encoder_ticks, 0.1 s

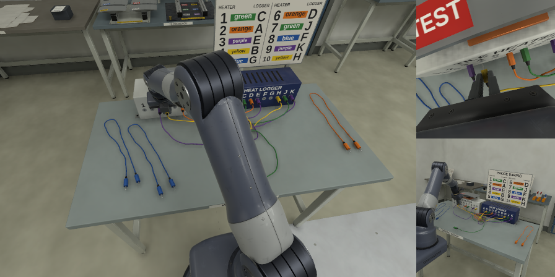R joints -23 50 63 -11 47 29, 658 227 74, 37 0 -93, 0 -100 0, 13. Torso joints 447. Base. Head -9 50. Camera 18 161 648, 63 -11 -77, -15 -99 1
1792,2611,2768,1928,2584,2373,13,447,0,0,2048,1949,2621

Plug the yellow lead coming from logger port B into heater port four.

1791,2623,2769,1925,2569,2378,0,447,0,0,2048,1949,2621
